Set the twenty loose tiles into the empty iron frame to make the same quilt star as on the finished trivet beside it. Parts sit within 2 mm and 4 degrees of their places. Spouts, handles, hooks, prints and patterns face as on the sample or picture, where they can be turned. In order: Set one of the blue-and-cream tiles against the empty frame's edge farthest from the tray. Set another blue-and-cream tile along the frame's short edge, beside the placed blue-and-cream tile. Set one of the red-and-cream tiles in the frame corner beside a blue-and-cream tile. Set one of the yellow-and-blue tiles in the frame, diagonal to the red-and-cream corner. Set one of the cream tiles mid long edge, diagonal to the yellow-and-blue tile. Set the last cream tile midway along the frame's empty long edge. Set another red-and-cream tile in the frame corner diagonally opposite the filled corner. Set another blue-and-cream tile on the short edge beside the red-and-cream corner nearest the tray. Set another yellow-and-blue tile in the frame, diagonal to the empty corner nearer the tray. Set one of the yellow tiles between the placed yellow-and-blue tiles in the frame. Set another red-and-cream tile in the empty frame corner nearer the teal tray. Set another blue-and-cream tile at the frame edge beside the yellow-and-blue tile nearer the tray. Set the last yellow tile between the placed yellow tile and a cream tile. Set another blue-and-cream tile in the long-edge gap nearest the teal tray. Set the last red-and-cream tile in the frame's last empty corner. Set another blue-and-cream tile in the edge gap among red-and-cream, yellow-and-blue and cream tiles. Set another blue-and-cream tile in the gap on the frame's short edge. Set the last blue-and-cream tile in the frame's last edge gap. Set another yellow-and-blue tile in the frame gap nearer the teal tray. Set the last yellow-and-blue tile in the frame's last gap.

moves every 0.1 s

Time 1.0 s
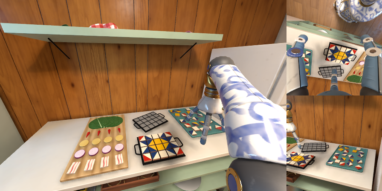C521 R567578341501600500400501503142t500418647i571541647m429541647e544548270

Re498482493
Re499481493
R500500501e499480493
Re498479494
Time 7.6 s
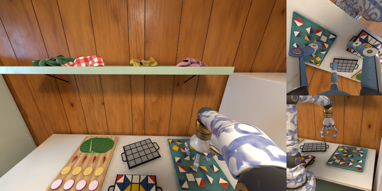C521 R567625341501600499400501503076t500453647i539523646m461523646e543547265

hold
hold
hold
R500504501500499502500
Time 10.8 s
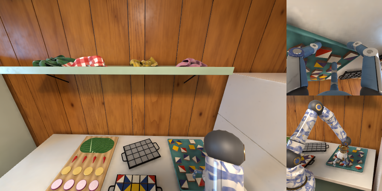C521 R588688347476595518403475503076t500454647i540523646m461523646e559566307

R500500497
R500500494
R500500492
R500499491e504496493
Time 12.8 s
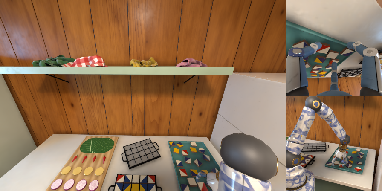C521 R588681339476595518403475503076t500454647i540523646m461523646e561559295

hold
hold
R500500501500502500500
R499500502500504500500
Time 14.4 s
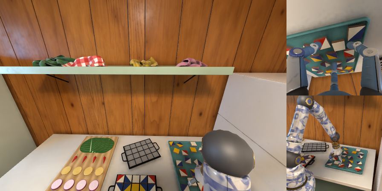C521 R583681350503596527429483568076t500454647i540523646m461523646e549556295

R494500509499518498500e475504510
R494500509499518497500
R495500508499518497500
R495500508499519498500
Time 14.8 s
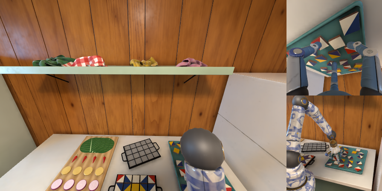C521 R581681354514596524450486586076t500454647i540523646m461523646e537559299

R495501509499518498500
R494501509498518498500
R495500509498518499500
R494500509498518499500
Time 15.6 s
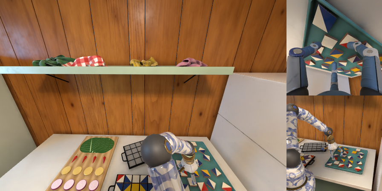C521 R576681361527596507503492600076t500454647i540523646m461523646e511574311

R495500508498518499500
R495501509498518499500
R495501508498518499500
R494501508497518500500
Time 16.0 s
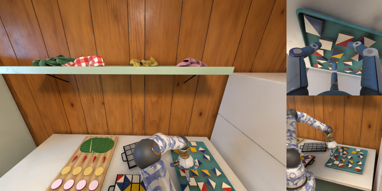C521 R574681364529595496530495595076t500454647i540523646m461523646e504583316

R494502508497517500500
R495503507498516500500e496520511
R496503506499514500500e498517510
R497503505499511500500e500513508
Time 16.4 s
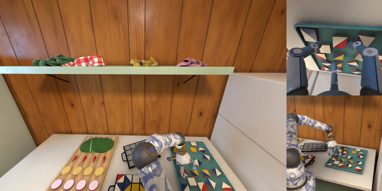C521 R572682367528595486551497586076t500454647i540523646m461523646e503592320

R498503504499507500500
R499502502499504500500
R499501501500502501500
R500501500
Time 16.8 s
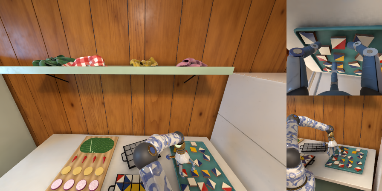C521 R571683368526595484556499583076t500454647i540523646m461523646e503595322

R500501500500500500500
R500500500
hold
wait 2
R501503501500501500500
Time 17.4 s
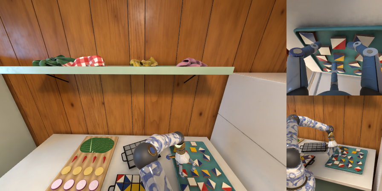C521 R571683368526595484556499583076t500454647i540523646m461523646e503595322

R502505502
R502507502
R501507501
R500505501
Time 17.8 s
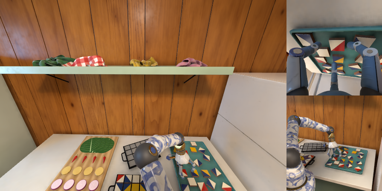C521 R572686368526595483557499582076t500454647i540523646m461523646e504596324

R500503501
R501502502
R501501504
R501500507
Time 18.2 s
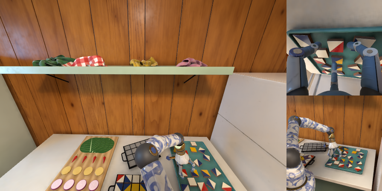C521 R572687369526595483557499582075t500454647i539523646m461523646e505597325

R501500509
R501500508
R501499506
Ri501500500
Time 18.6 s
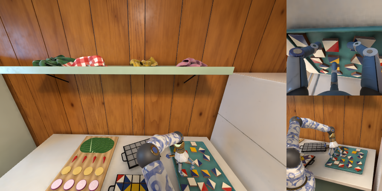C521 R573687373526595483557499582075t500454647i539523646m461523646e506599326

R500500501
hold
hold
R500499500t500503498i498499499m502498499
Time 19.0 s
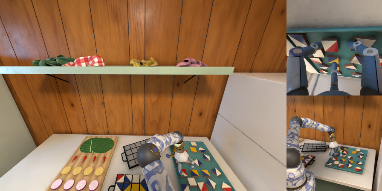C521 R572687373526595483557499582076t500454647i540523646m461523646e506599326

R500498500t500505496i496498497m504497497
R500497501t500505496i495498496m504497496
R500496503501501500500t500504497i497498498m503499498
R501495507t500504499i495497499m505498499
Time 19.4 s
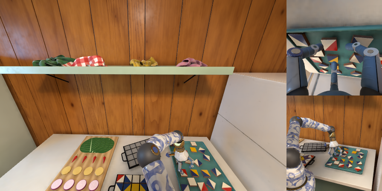C521 R572686374526595484558498582064t500460642i535520643m465520643e506598326

R502496510502500501500t500501498i499499497m501499497
R502497515503500501500t500501499i499499500m501499500
R502497519503500501500t500504498i496498499m504498499
R502499521504500501500t500501500i500500499m500500499e508508507
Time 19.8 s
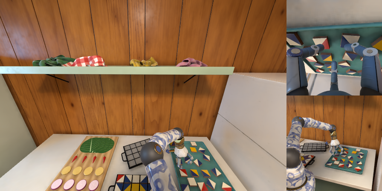C521 R573685381525596488558496581057t500464641i531518642m469518642e510599328

R503500521504500501500t500502499i496498498m504498498
R502501518503500501500t500504499i494497498m506496498
R502502514503500500500t500498499i502501499m498501499
R501502509503500500500
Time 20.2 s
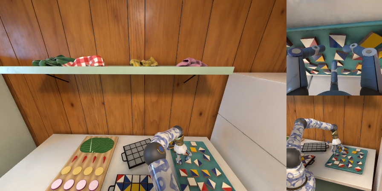C521 R574685389524597492558492581053t500464640i529517640m471517640e513602330

R501502506
hold
R500501501
hold
hold
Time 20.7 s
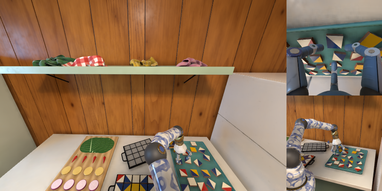C521 R574686390524597493558492581060t500462640i533519640m467519640e514603331

hold
R500503500
R500507500500501499500
R500510500
R500510501
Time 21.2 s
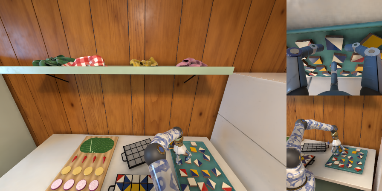C521 R574689390525597493559491580060t500462640i533519640m467519640e514604331

R500508500
R500505500
hold
hold
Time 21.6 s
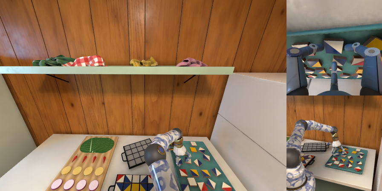C521 R574691390525597493559491580060t500462640i533519640m467519640e514606332

hold
R500500499500500499500t500504496i496498494m504498494
R500501499t500506493
R500501500i496498494m504498494
R500501500t500502497i496498497m504498497
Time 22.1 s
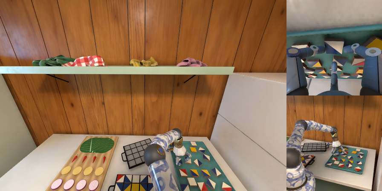C521 R574692390526596493559491580050t500467634i529517634m471517634e513606332

Ri496498499m504498499
R500500500t500501500
Rt500501501i499499500m501499500
Rt500501502i497497498m503498498
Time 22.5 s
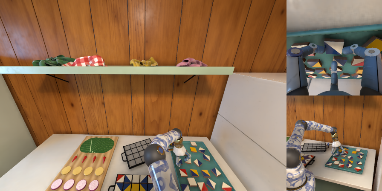C521 R574692390525596493559491580046t500467634i526516633m475515633e513606332

R500496500t500504501i494495497m505497497
R500493500t500506500i493494496m506496497
R498489500t500506498
R494485500500499500500t500509494i493493497m505497499
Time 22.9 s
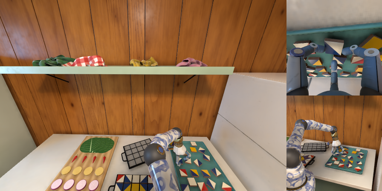C521 R574689390526596493559491580041t500466637i524516632m480511630e513605331

R486483501500497500500i494492497
R476483502500496500500t500508494e485492491
R465487503500494501500t500507496i495490496e479494489
R456491504500493501500t500506497i495490496m499501500
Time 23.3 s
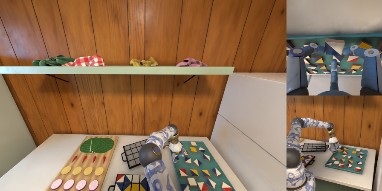C521 R564682391525597495553491584038t500467634i524518633m484509629e507601327

R451496504500492501500i496490497m498501501
R448499504500491501500t500505497i497491497
R448500504500491500500m498501501
R448500505500491500500e479503487
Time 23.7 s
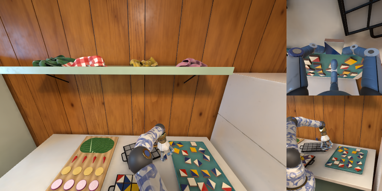C521 R541682393526597498542491590040t500467634i525516634m482510630e497599321

R448500505500491501500e480505488
R448500505500491501500i495491497m501500500e483505489
R448500504500491501500t500506497i494491496e485505490
R448500504500491502500e487506492
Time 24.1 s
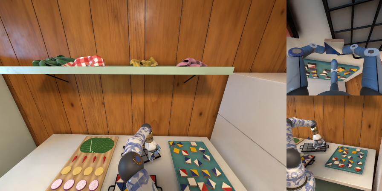C521 R518682395525597502529491595041t500467634i526516634m482511630e489602316

R449500504500491502500t500507497i493491495m501499499
R449500504500491501500i493490495m501499499
R450501505500491501500
R453502504500492501500
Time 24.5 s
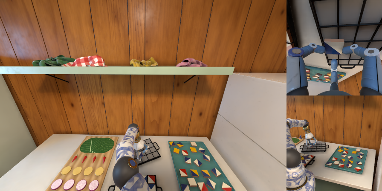C521 R495682397523597505516491598040t500467634i526516634m483510629e485606314

R461502503500493501500
R469502503500494501500
R479503502500496501500
R487502502500498501500
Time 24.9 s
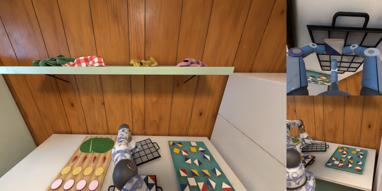C521 R481683398522597507507492599040t500467634i526516634m483510629e484610315

R493501501
hold
hold
hold
hold
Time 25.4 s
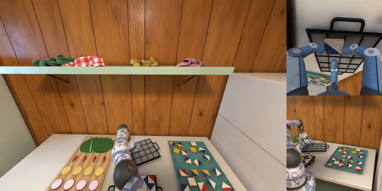C521 R479684398522597507507492599040t500467634i526516634m483510629e485611316

R500504501502500500500
R500508502504500499500
R500511502504500499500e491507494
R501512502503501500500
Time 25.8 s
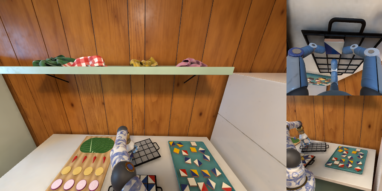C521 R479687399522597511507488599040t500467634i526516634m483510629e482612314

R500509501
R500505500
R500502500
hold
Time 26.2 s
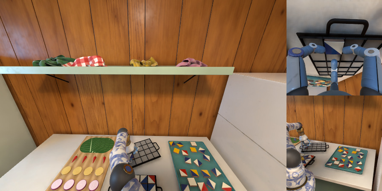C521 R479690400522597512507486599040t500467634i526516634m483510629e482614314

hold
Rt500504499i496495498
R500499500t500499500i499500500
R500498500i501500501m499501500
R500497500t500498502i502501503m498501500
R500495500t500497504i504502505m496503501
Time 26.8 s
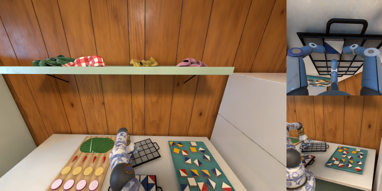C521 R479689400522597512507486599042t500466634i527516635m482510629e482614314

R501494500t500496507i507503507m487507509
R503492499t500497504i505502504m487507510
R506489498500499500500t500497503i502501500m490506507
R513487496t500499500m495503503
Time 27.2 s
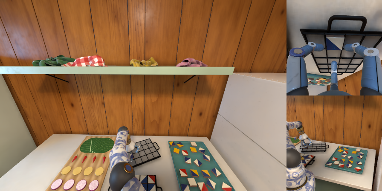C521 R480686399522597512507486599058t500461640i533519641m470517639e482611313

R523488493500498499500t500498501i500500499
R533490489500497499500t500501499
R541493486499496500500t500502499
R546496485499496500500t500502499e503478491
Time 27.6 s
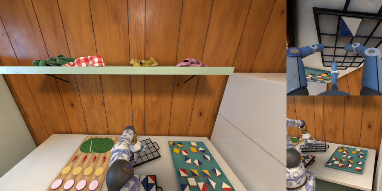C521 R494681395522597513502487599059t500462640i532519640m468519640e482600308

R548499485499496499500
R549499484499496499500
R550499484500496499500
R550500484500496499500
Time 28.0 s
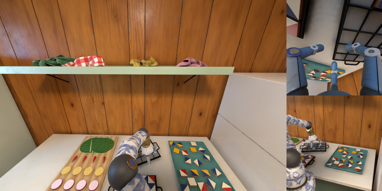C521 R516681388521597513496487599059t500462640i532519640m468519640e486590306

R549500484499496499500e515484502
R549500485499496499500e517485504
R549499485499497499500e520484505
R549499484499496499500e522485505
